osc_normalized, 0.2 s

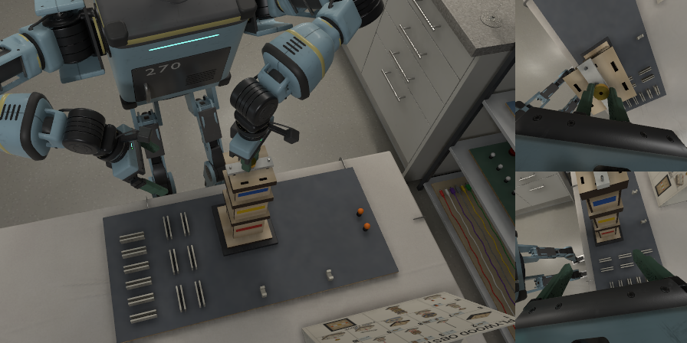R 394 -149 346, 8 56 -82, 99 -12 1, 110. L 452 55 358, 0 2 -100, 63 -78 -1, 25. Base. Camera 984 -207 1250, -47 25 -84, 38 92 7

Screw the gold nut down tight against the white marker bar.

[0.000, 0.000, 0.000, 0.000, 0.000, 0.000, -0.99, -0.006, 0.000, 0.000, -0.003, 0.009, -0.661, 1.00, 0.000, 0.000, 0.000]
